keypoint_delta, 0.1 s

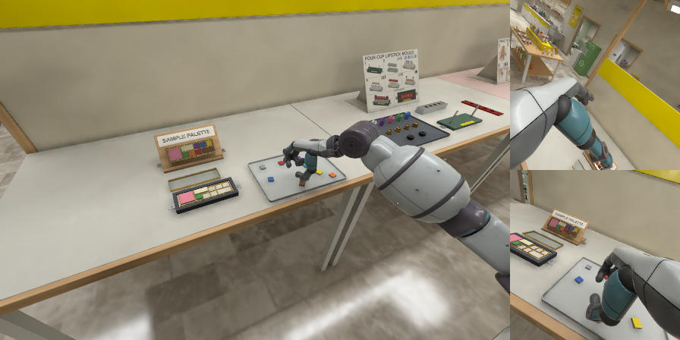R 132 502 585, -30 95 0, -49 -15 86, 16, tips 24 33 133, 26 84 136, 9 55 93. L -281 -16 327, 15 43 89, 99 0 -16, 119, tips 21 14 152, 30 -130 154, 6 -130 154. Head -23 40. Camera 564, 0 64 76, 100 0 0

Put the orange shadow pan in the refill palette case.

R560499516508502494502502501t500500500i500500500m500500499 L500500500500500500500500500t500500500i500500500m500500500
